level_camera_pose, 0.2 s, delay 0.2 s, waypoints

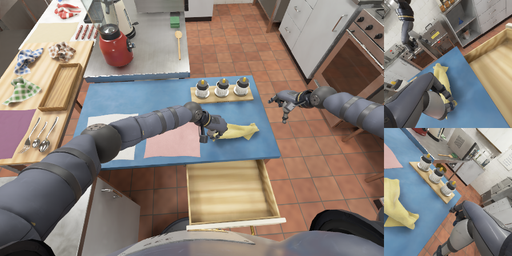R 372 636 489, 0 100 2, -34 -2 94, 70, tips 15 -12 123, 16 102 125, 6 44 74, -10 41 66, -21 39 60. L 108 702 392, 2 100 0, -98 2 -21, 0, tips 15 -31 124, 18 -45 123, 6 -45 63, -10 -43 56, -22 -41 51. Base. Head -5 58. Camera 1609, 0 85 53, 100 0 0
R593659372500600502466498594070t500500500i500500500m500500500r500500500l500500500 L527676348502600500402502479000t500500500i500500500m500500500r500500500l500500500 B500500500 E500500

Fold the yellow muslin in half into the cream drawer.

R593659372500600501468499595070i500504499 L529660350502600500404502474000t503472489i505525485 B499500500 E502498
